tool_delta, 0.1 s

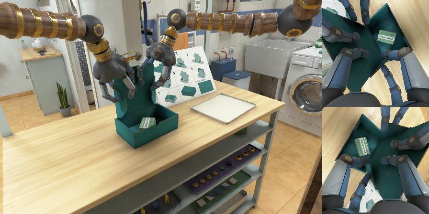R -61 313 868, -43 89 -11, -46 -12 88, 51, tips 0 -37 179, 37 0 179, 5 34 178, -38 5 179. L -163 314 784, 19 90 40, 77 11 -62, 54, tips 0 37 179, 37 0 179, 0 -37 179, -36 2 179. Base. Camera 1377, -2 44 90, 100 4 0

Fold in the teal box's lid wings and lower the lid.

R488503496498493515494t500500500i500500500m497494497r511497496 L488497496502493484499i500499500m499500500r503496498 B500500500
